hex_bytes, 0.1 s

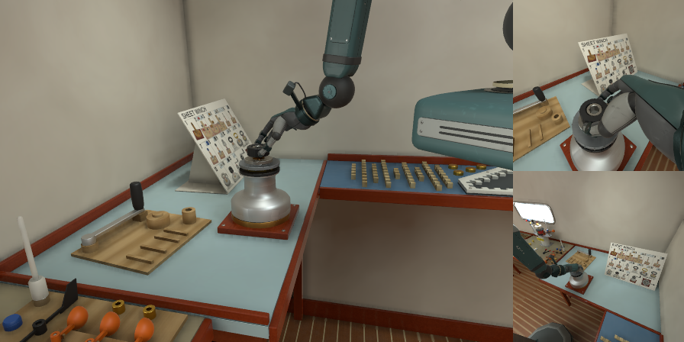R 0 208 849, -66 74 -14, -21 0 98, 32, tips 16 16 124, 16 81 126, 6 45 62. Base. Camera 408, -1 30 95, 100 4 0

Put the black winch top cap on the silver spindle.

800800800800800800A008007E280080081E800800800800800800800
